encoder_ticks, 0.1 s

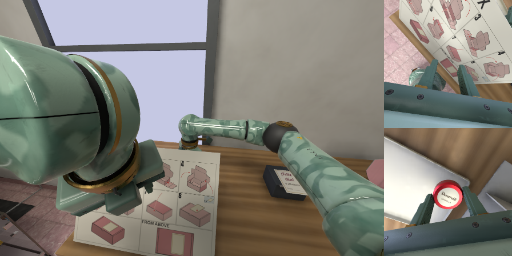R joints 100 41 -92 87 124 -107 167, 561 -241 71, -1 0 -100, -100 -5 1, 57. L joints 126 11 -79 118 134 -116 149, 374 -26 262, 39 -8 -92, 1 -100 10, 40. Torso joints 268. Base. Camera 176 -44 483, 79 -42 -44, -47 -88 0
3183,2518,1004,3036,3453,836,3946,57,3476,2169,1145,3389,3571,733,3743,40,268,0,0,2048

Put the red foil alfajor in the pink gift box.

3185,2542,1006,3060,3457,832,3936,54,3477,2167,1145,3388,3571,733,3744,40,268,0,0,2048
